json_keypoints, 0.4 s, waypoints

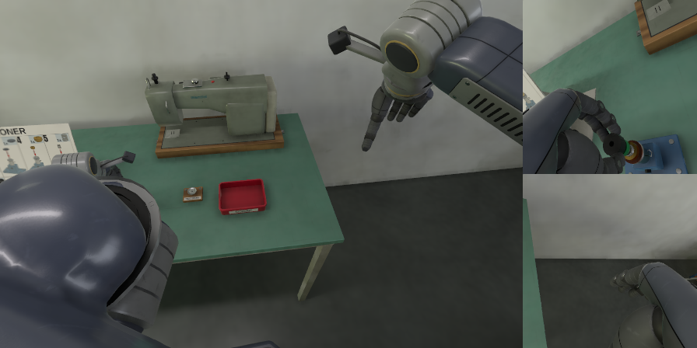R 539 83 444, 0 0 -100, 100 0 0, 96, tips 15 -12 123, 21 106 124, 4 106 125, -13 107 122, -28 104 102. L 226 684 138, 0 -1 -100, -47 -88 1, 18, tips 15 -32 124, 24 -65 125, 7 -65 124, -10 -40 58, -21 -40 53. Camera 96 48 751, 53 37 -76, 58 -82 0
{"right": {"points": [539.3, 82.9, 563.7, 481.1, 82.8, 443.8, 597.1, 82.6, 443.6], "thumb": [14.9, -12.0, 123.1], "index": [21.1, 105.6, 124.2], "middle": [3.9, 106.3, 125.3], "ring": [-12.5, 106.7, 121.6], "little": [-28.2, 104.3, 102.2]}, "left": {"points": [225.9, 684.9, 258.1, 216.7, 666.7, 138.3, 234.7, 700.6, 137.9], "thumb": [14.9, -31.7, 123.6], "index": [24.1, -65.2, 124.8], "middle": [6.7, -65.1, 124.5], "ring": [-9.6, -40.3, 57.9], "little": [-21.4, -40.4, 52.6]}}

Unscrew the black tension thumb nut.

{"right": {"points": [539.4, 82.5, 563.5, 481.2, 82.6, 443.6, 597.2, 82.3, 443.4]}, "left": {"points": [227.4, 685.4, 259.4, 231.8, 673.8, 139.4, 223.0, 696.0, 139.3], "thumb": [16.6, -45.5, 119.5], "index": [22.8, -58.0, 122.9], "middle": [6.4, -57.6, 121.7], "ring": [-10.6, -41.5, 56.7], "little": [-21.3, -41.1, 51.7]}}
